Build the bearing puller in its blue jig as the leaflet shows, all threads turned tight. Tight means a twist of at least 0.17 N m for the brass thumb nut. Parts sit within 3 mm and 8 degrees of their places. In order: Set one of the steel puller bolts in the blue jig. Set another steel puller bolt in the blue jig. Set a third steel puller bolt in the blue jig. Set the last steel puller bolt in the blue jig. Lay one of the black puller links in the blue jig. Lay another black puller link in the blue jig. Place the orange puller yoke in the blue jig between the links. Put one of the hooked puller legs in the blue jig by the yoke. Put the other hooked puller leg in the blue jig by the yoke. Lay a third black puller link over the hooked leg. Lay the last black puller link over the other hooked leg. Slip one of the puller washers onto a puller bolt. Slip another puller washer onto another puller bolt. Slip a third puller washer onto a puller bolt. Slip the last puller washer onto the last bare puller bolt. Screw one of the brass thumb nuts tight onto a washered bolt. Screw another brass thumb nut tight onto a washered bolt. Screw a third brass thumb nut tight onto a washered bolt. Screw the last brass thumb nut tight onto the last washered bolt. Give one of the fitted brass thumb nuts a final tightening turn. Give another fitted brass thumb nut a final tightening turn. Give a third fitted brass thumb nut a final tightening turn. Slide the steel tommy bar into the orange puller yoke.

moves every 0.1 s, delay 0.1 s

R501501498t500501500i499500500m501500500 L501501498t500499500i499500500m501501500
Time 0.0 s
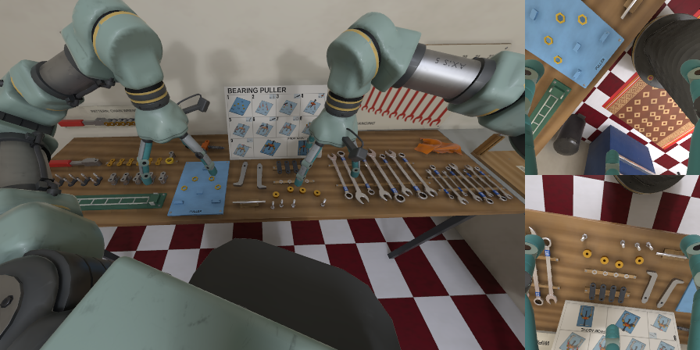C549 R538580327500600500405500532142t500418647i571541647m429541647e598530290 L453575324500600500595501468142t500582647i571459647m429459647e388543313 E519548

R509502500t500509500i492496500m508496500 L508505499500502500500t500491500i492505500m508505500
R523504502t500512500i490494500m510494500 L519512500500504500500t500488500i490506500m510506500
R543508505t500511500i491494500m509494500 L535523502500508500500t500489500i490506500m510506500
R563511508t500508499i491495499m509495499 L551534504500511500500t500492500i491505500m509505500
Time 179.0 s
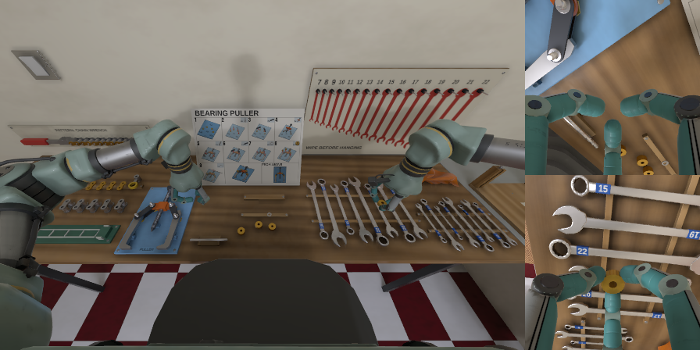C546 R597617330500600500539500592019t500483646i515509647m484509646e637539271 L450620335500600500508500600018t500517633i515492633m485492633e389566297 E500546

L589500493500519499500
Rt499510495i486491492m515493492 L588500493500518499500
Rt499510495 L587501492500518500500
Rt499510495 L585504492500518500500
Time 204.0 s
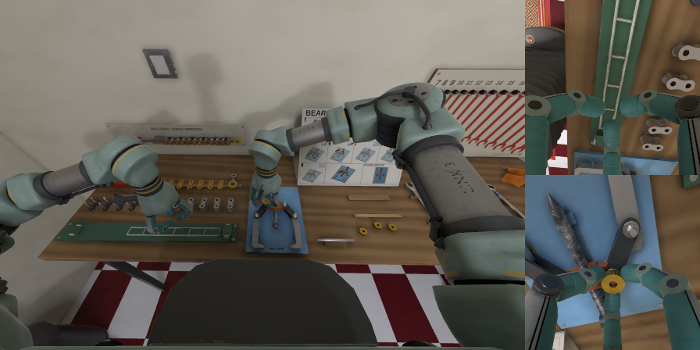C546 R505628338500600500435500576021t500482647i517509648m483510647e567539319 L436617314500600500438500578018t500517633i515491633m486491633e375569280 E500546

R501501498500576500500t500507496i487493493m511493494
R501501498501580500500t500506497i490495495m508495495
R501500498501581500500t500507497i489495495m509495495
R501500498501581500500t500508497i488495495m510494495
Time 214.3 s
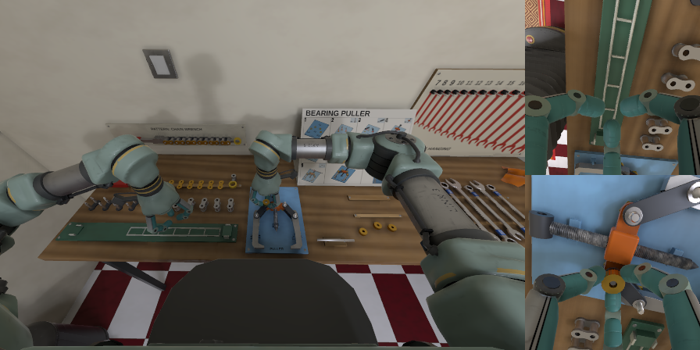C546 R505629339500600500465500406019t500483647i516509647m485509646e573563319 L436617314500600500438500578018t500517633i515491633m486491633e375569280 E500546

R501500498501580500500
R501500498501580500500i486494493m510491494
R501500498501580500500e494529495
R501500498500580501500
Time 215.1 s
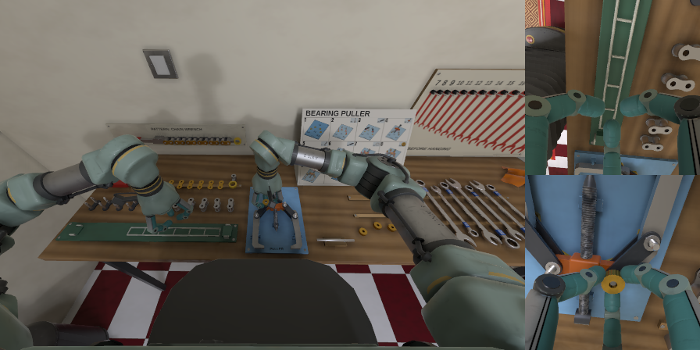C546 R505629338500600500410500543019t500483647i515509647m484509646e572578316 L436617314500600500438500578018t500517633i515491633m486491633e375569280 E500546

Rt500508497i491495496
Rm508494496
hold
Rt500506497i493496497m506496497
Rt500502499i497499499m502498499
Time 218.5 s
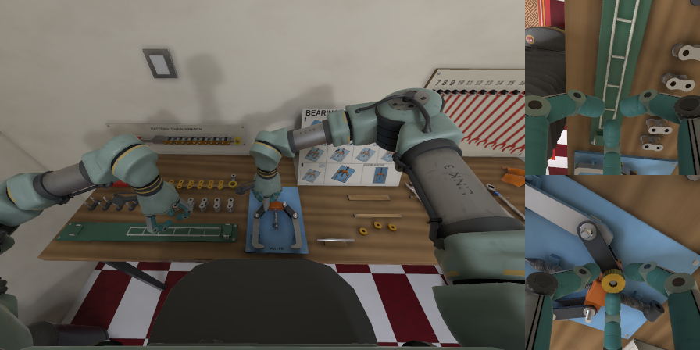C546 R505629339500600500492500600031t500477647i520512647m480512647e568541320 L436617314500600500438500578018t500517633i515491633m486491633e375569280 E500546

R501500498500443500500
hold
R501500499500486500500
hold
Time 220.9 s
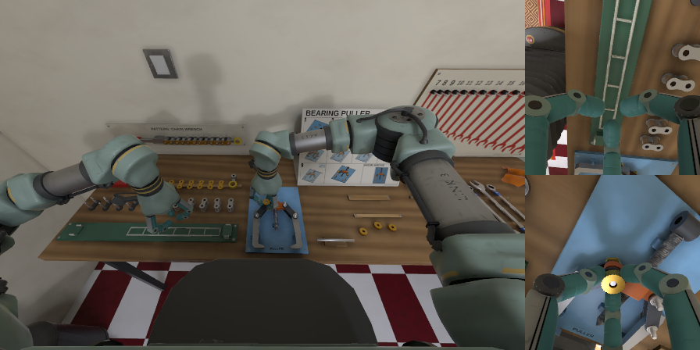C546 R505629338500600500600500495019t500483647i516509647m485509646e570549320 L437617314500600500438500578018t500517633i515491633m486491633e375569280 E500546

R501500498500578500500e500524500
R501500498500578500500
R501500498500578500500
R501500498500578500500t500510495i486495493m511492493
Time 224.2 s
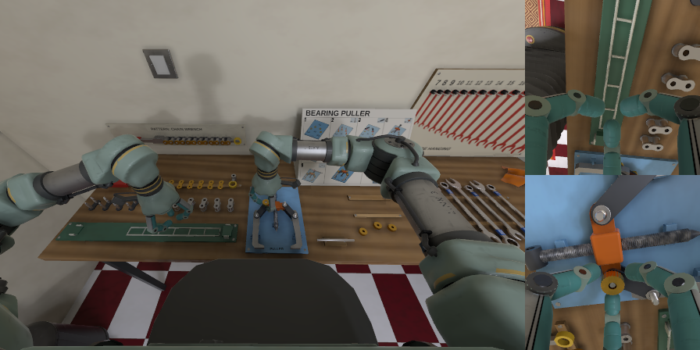C546 R505629339500600500446500416030t500477647i520512647m480512646e573563319 L436617314500600500438500578018t500517633i515491633m486491633e375569280 E500546

R500500498500422500500
R501500499500421500500i501497500
R501500500500421500500i501494500 L502500499
R501500499500421500500i500498500
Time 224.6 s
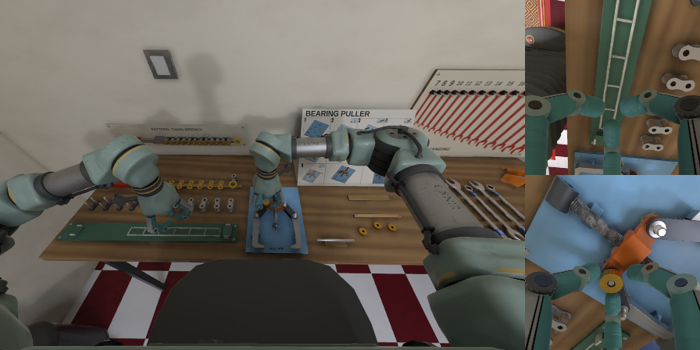C546 R505630339500600500527500404031t500477647i520513647m480512647e573558320 L436617314500600500438500578018t500517633i515491633m486491633e375569280 E500546

R501500498500422500500
R501500498500422500500
R501500498500422500500
R501500498500421500500
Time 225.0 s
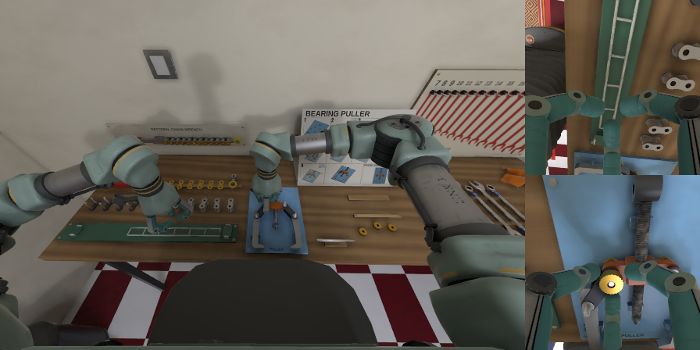C546 R505630339500600500590500456031t500477647i520511647m480512647e571552320 L437617314500600500438500578018t500517633i515491633m486491633e375569280 E500546

R501500498500421500500
R501500498500421500500
R501500498500422500500
R501500498500422500500
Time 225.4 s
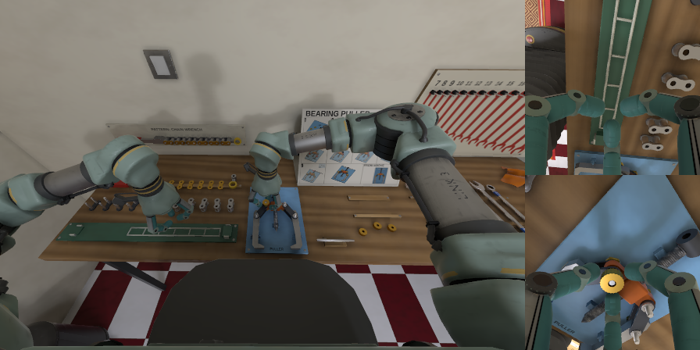C546 R505630339500600500592500539031t500477647i520511647m480512647e570547320 L437617314500600500438500578018t500517633i515491633m486491633e375569280 E500546

R501500498500422500500
R501500498500421500500
R501500499500421500500
R501500498500422500500
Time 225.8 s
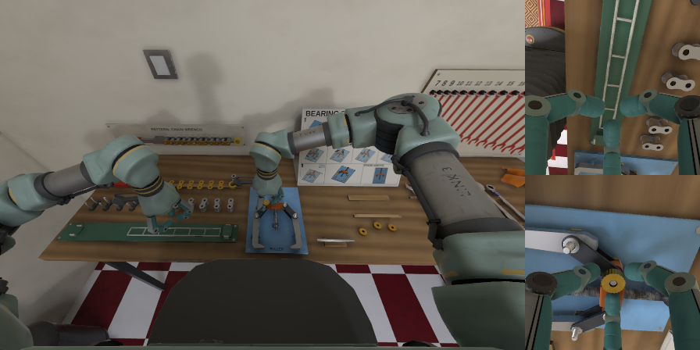C546 R505630338500600500533500595031t500477647i520511647m480512647e568543320 L437617314500600500438500578018t500517633i515491633m486491633e375569280 E500546

R501500498500422500500
R501500498500426500500
R501500498500445500500
R501501498500467500500
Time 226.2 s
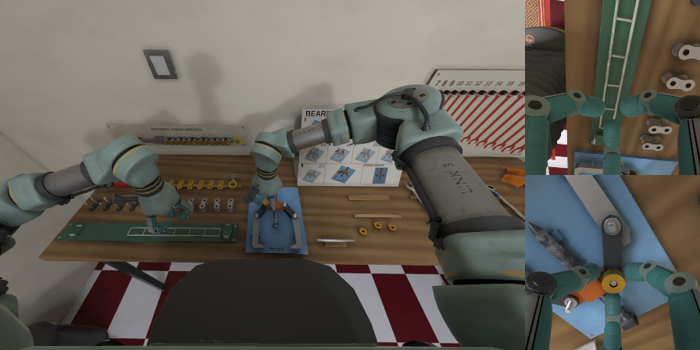C546 R505629339500600500452500588031t500477647i520511647m480512647e567539319 L437617314500600500438500578018t500517633i515491633m486491633e375569280 E500546

hold
hold
hold
hold
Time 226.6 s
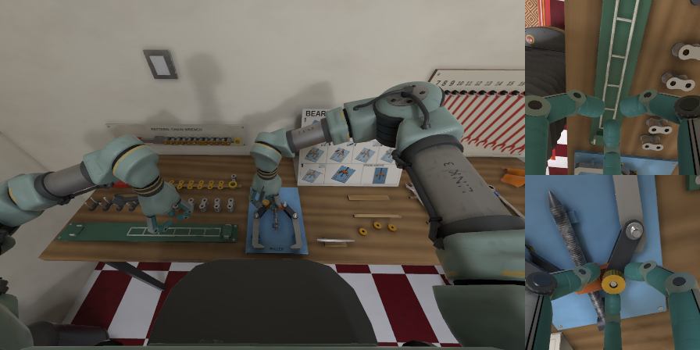C546 R505630339500600500429500570031t500477647i520511647m480512647e566538319 L437617314500600500438500578018t500517633i515491633m486491633e375569280 E500546

R501500498500502500500t500504500i496498500m503498500
R501500498500503500500t500505500m504497500
R501500498500505500500t500505500i495498500
R501500498500509500500t500505500i495498500m504497500
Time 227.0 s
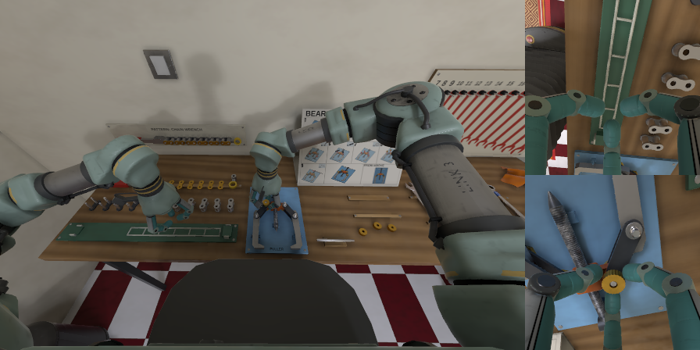C546 R505630339500600500430500571024t500480647i518510647m482510647e566538319 L437617314500600500438500578018t500517633i515491633m486491633e375569280 E500546

R501500498500528500500t500505500i499500500m501500500e499514502
R501500498500548500500t500502499i496498498m504498498
R501501498500565500500t500505497i491495495m508495496
R501501499501573500500t500508495i486493492m512492493
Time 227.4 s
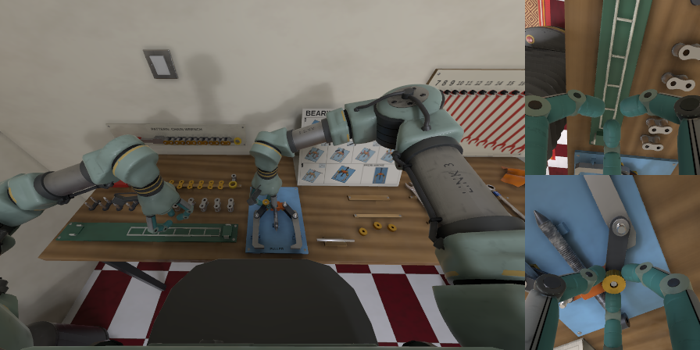C546 R505629339500600500456500590021t500483647i517509647m484510647e567539320 L437617314500600500438500578018t500517633i515491633m486491633e375569280 E500546

R501500499501576500500
R501500498501577500500t500507497i488496495m509493495
R501500498500577500500t500508497i487496495m510493495
R501500498500577500500t500506498i491497497m507495497
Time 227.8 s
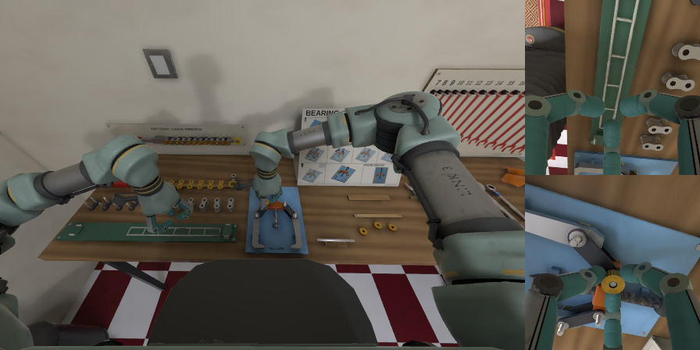C546 R505629338500600500534499594019t500483646i516508646m485509646e568542320 L437617314500600500438500578018t500517633i515491633m486491633e375569280 E500546

R502500499500577500500t500507497i489496495m508494496
R502500498500578500500t500506498i490497496m507495497
R502500498501578500500t500506497
R501500498501578500500t500507497i489497495m508494496
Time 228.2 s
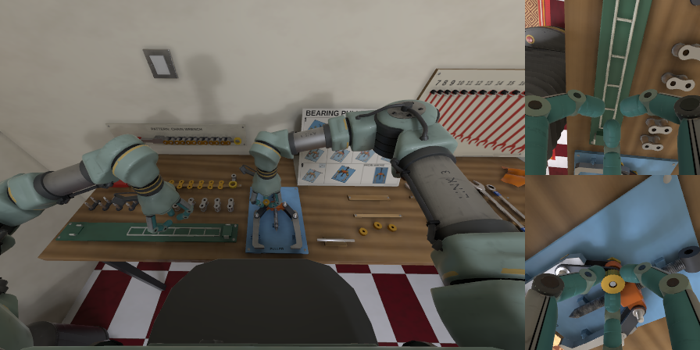C546 R505629339500600500592500538020t500482647i516508646m485509646e569546320 L437617314500600500438500578018t500517633i515491633m486491633e375569280 E500546

R501500498501577500500t500509496i488496495m510494495
R502500498500577500500t500510495i487496493m511493494e501523501
R502500498500577500500t500509496i488496495m509494495
R502500498500578500500t500507497i489497496m508494496
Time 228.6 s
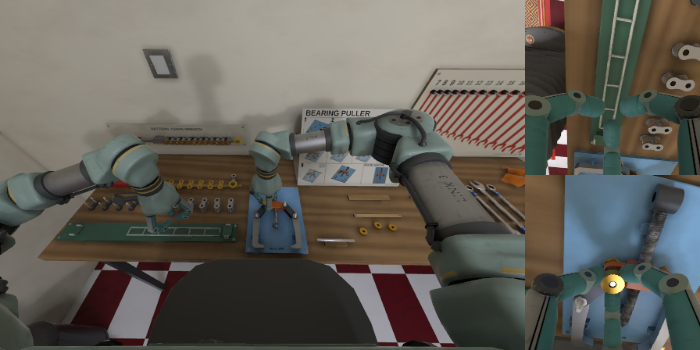C546 R505629339500600500591500458019t500483646i516508646m485509646e571550320 L437617314500600500438500578018t500517633i515491633m486491633e375569280 E500546

R502500498501578500500t500508496i489497495m509494495
R501500498501578500500t500509495i487496494m511493494
R501500498501577500500
R501500498500577500500
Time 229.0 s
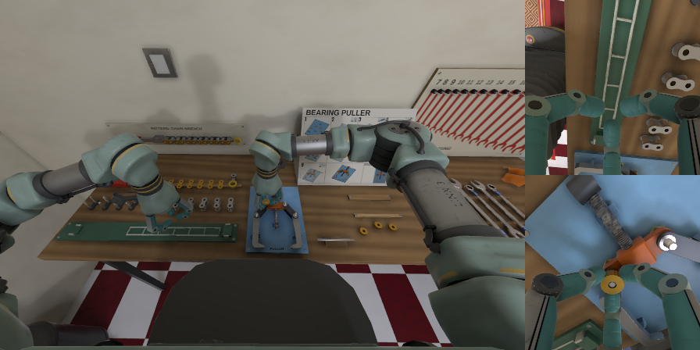C546 R505629339500600500529500404019t500483646i515508646m484509646e572556320 L437616314500600500438500578018t500517633i515491633m486491633e375569281 E500546

R501500498500577500500t500508497i489498495m509494495
R501500498500578500500t500507498i491499496m507494496
R501500498500578500500i490499496m507493496
R501500497501574500500t500508497i488499495m508491495e496526497
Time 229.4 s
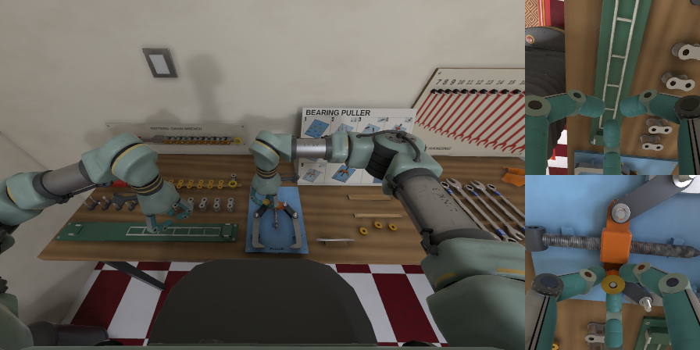C546 R505629339500600500449500414020t500483646i517507646m485511646e573561319 L437616314500600500438500578018t500517633i515491633m486491633e375569280 E500546

R501500498501554500500t500509496i486500495m508488495
R501500498501532500500m508485494
Ri486500495
Rm507485494
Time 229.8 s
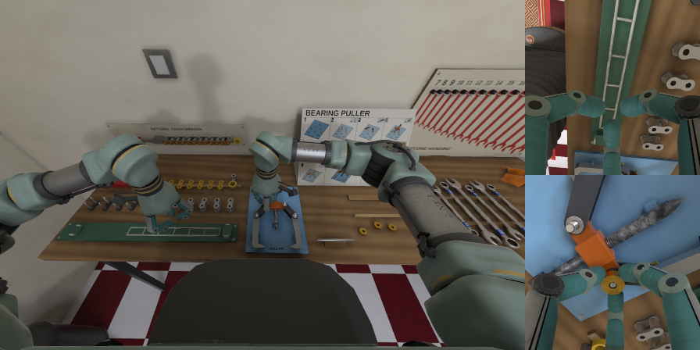C546 R505629339501600500411501454019t500483646i516506646m486512646e573568319 L437617314500600500438500578018t500517633i515491633m486491633e375569280 E500546

Ri486501495m507485494
hold
Rt500507497i489501496m507492496 Lt500503500i503499500m497499500
Rt500502499i496500499m502497499
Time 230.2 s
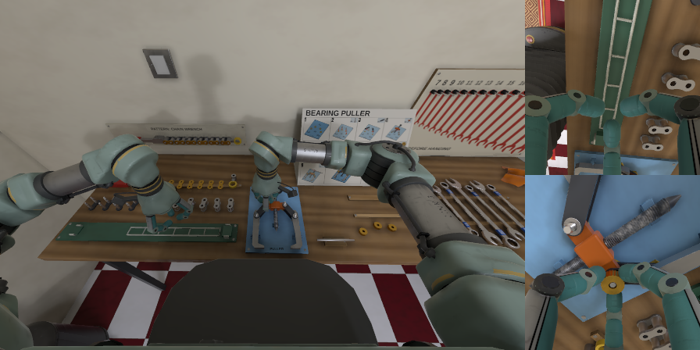C546 R505629339501600501410501456019t500483646i516507646m485511646e573568318 L437617314500600500438500578018t500517633i515491633m486491633e375569280 E500546

Rt500499500i501500500m500501500 Lt500503500
Rt500498500i502501500m498501500
Rt500497500i503502500m497501500
Rt500496500i504502500m496501500
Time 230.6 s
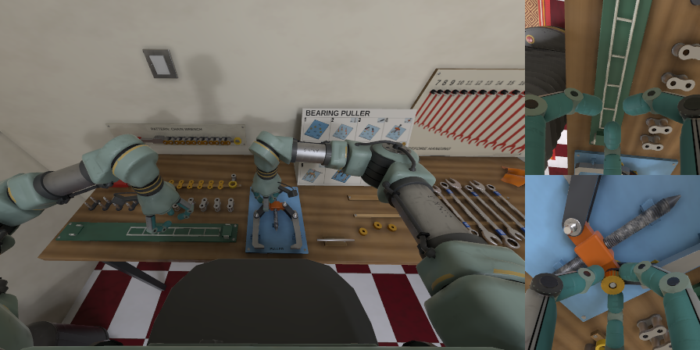C546 R505629339501600501410501456023t500481647i518507646m484513647e573568319 L437617314500600500438500578024t500520633i517490633m483490633e375569280 E500546

Rt500493500i505504500m493502500
Ri504504500m495500500
Ri503504500
Ri501503500
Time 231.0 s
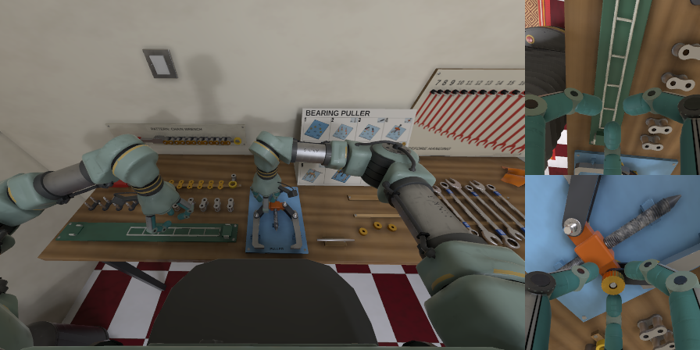C546 R505629339501600501410501456035t500474647i522511646m478514647e573568318 L437617314500600500438500578024t500520633i517490633m483490633e375569280 E500546

hold
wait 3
R501498498
R501488498
R505477498500499501500
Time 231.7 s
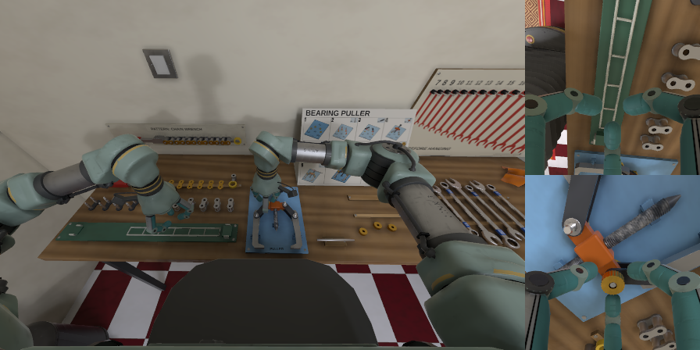C546 R505629338501600501410501456036t500474647i523513646m478513647e573568318 L437617314500600500438500578024t500520633i517490633m483490633e375569280 E500546

R524473495500495501500
R546477490500490500500
R567485486500485500500
R579493484499482500500
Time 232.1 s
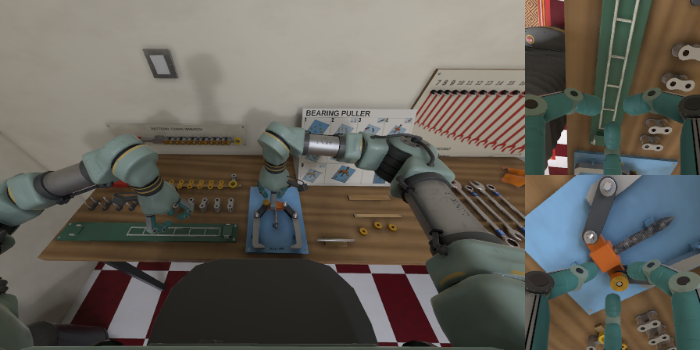C546 R513622337500600501413501451036t500474647i523513646m478513647e579563318 L437617314500600500438500578024t500520633i517490633m483490633e375569280 E500546

R585497483499481500500
R586499483499481500500
R586500482500481500500
R587500483500481499500
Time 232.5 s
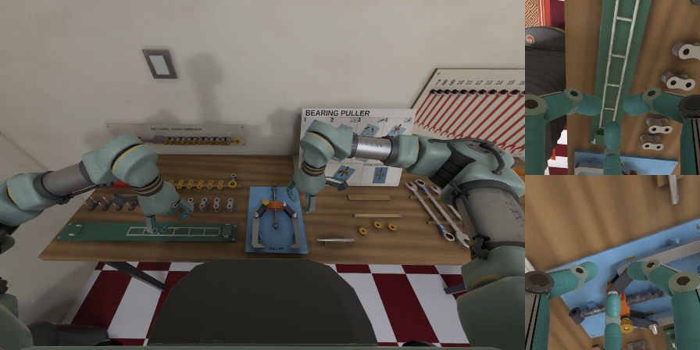C546 R538620333500600500425500434036t500474647i523513646m478513647e602560309 L436617314500600500438500578024t500520633i517490633m483490633e374569280 E500546

R587500482500481499500
R587500483500481499500
R586501482500481500500
R586500483500481500500
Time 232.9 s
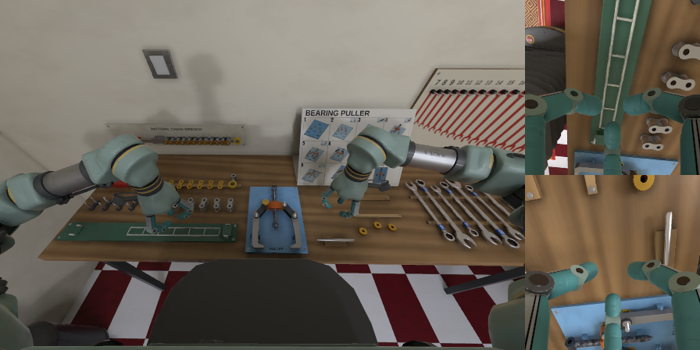C546 R565620329500600501440501420036t500474647i523513646m478513647e624556292 L436617314500600500438500578024t500520633i517490633m483490633e374569280 E500546

R585501483500481500500
R581502484500482499500
R567508486500485499500
R549512489500489499500
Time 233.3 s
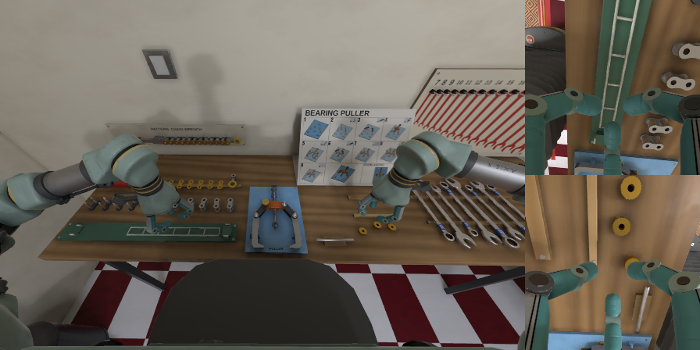C546 R592621324500600501457500410036t500474647i523513646m478513647e638554271 L436616314500600500438500578024t500520633i517490633m483490633e374569281 E500546

R529512493500493499500
hold
hold
hold
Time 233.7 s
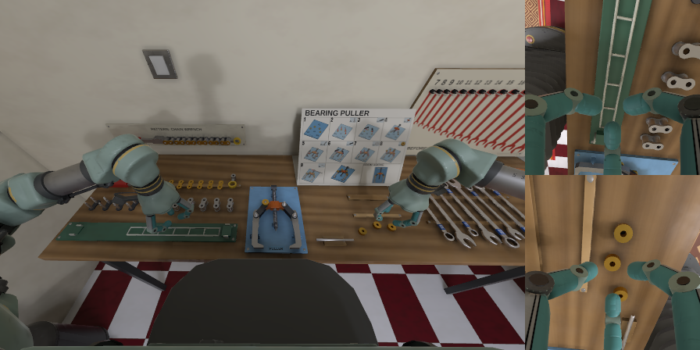C546 R601624323500600501464501407036t500474647i523513646m478513647e642555262 L436617314500600500438500578024t500520633i517490633m483490633e374569281 E500546

R500500498500500500500
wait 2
R499500499
hold
R498500500 L499501499
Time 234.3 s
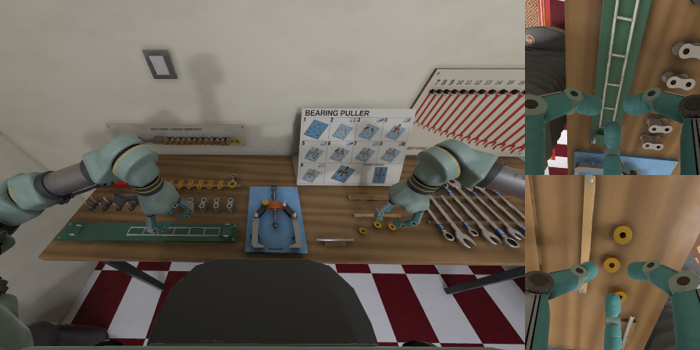C546 R602624322500600500464501407036t500474647i523513646m478513647e642555262 L436616314500600500438500578024t500520633i517490633m483490633e374569281 E500546

R497500500
hold
hold
L499500499
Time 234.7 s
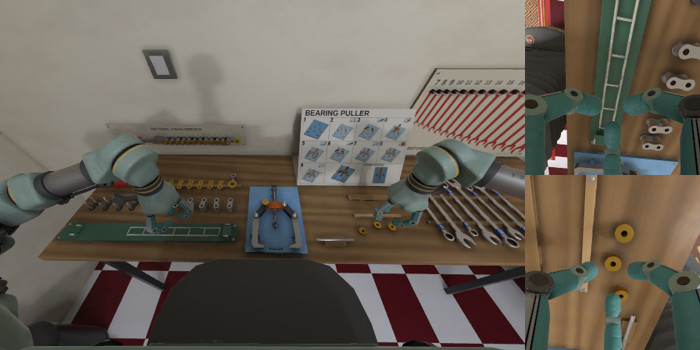C546 R601624323500600500464500407036t500474647i523513646m478513647e642555263 L436617314500600500438500578024t500520633i517490633m483490633e374569281 E500546

hold
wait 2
R498510498t500502499i498499499m502498499
R497521498t500505498i494496498m507496497
R496530498t500501500i499499500m502499500
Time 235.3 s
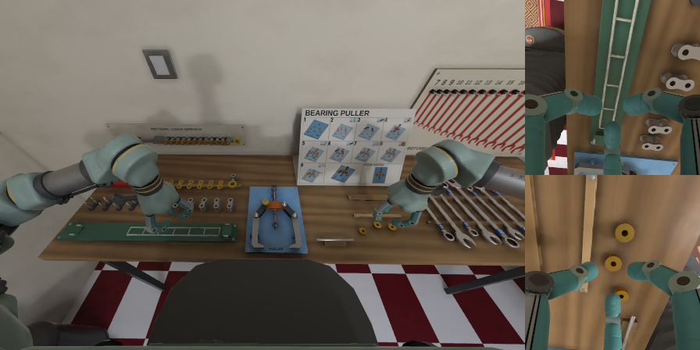C546 R601625323500600501464501407035t500475646i522513646m478513646e642555263 L436617314500600500438500578024t500520633i517490633m483490633e374569281 E500546

R497533499t500504499i495497498m505497498
R498530499t500498501i502501501m497502501
R499525498m497501501
R499516498i503502502
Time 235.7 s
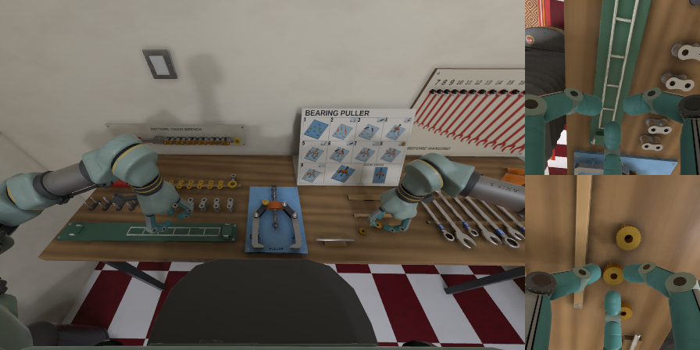C546 R600635323500600500464500407028t500477646i519511645m481511645e641558264 L436617314500600500438500578024t500520633i517490633m483490633e374569280 E500546

Rm498501501
hold
hold
hold
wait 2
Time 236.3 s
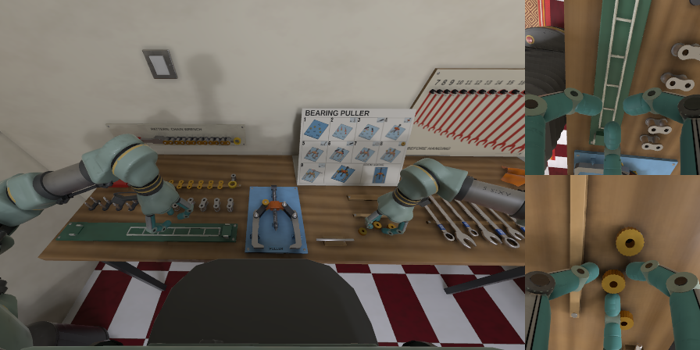C546 R600638323500600500464500407033t500475646i522512647m479512646e641560265 L436617314500600500438500578024t500520633i517490633m483490633e374569280 E500546

R500500499
R501500499
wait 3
Rt500503500i496498500m503498500
Rt500504500i495497500m504498500
hold
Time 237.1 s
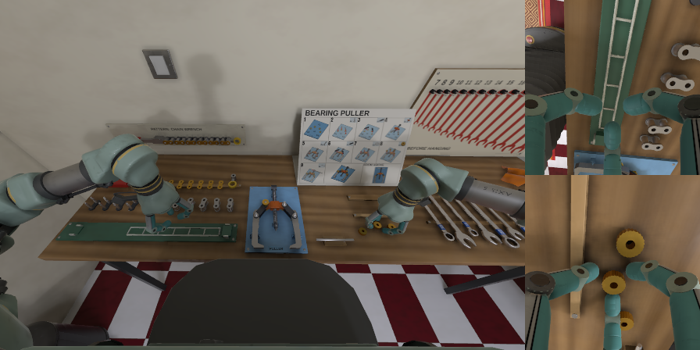C546 R600638323500600500464500407033t500476646i521512647m479512646e641560265 L436617314500600500438500578024t500520633i517490633m483490633e374569280 E500546

Rt500504500i495497500m504498500
Rt500504500i495497500m504498500
Rt500504500i499500499m502499500
Rt500504500i500500499m500500499
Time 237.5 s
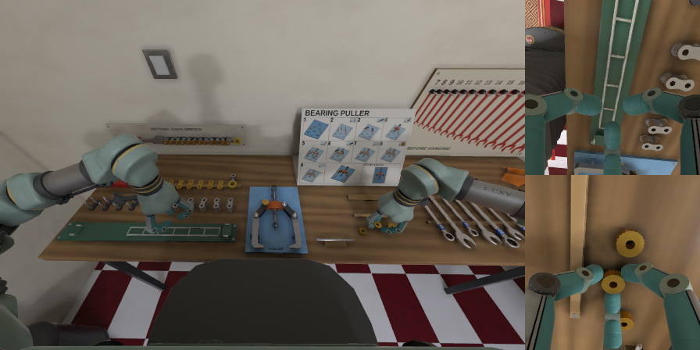C546 R600638323500600500464500407023t500481646i516509647m482510647e641560265 L436617314500600500438500578024t500520633i517490633m483490633e374569281 E500546

R499500498t500502499i494497497m505497498
Rt500507496i485492493m513493493
Rt500513493i478488488m520488489
R500498498t500515493i479488488m522489488
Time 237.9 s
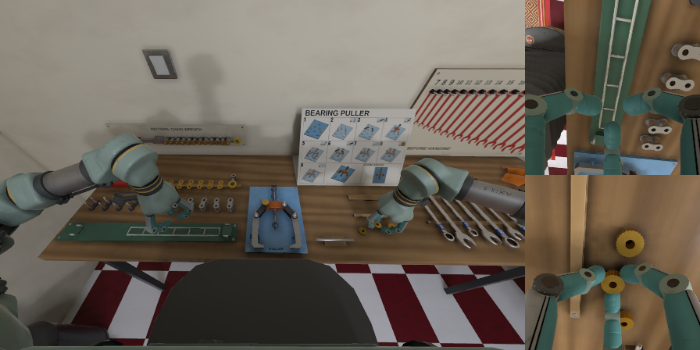C546 R600638323500600500464500407020t500482646i515508646m483509646e641560265 L436617314500600500438500578024t500520633i517490633m483490633e374569280 E500546

R500488499
R499476499500499500500t500515493
R496459499500496500500
R491450499500490500500m520489489e496481512
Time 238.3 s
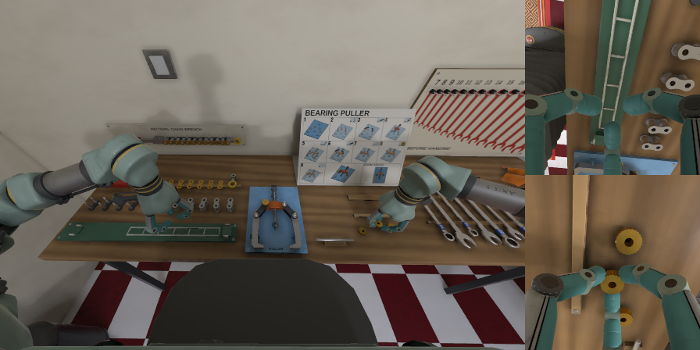C546 R600635323500600501464501407018t500483646i515508646m484509646e641559264 L436617314500600500438500578024t500520633i517490633m483490633e374569280 E500546

R480457500500476500500
R468472501500463500500
R460488502500452500500
R456497502500448500500
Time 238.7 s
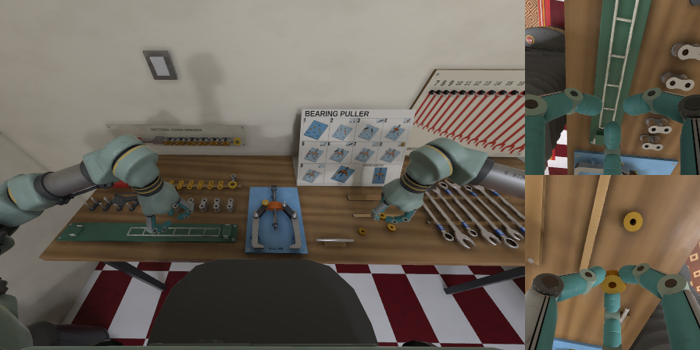C546 R596622323500600501483501401018t500483646i515508646m484509646e641554266 L436617314500600500438500578024t500520633i517490633m483490633e374569281 E500546

R455501502499446500500
R455502502500446500500
R455502502500446500500e473494544 Le503502505
R455502502500446500500
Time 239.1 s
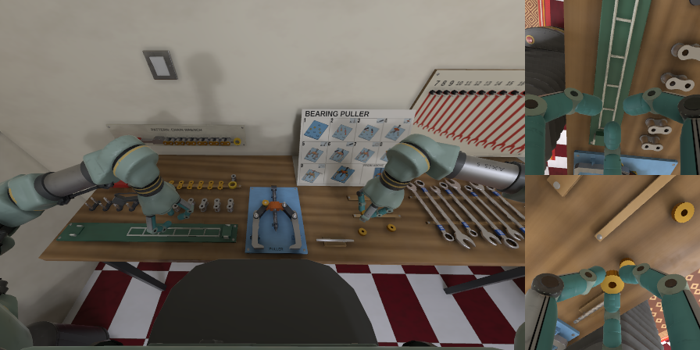C546 R582622324500600500539500408018t500483646i515508646m484509646e636553276 L436617314500600500438500578024t500520633i517490633m483490633e374569280 E500546

R455502502500446500500
R455502502500445500500
R455502502500445500500
R455502502500446500500
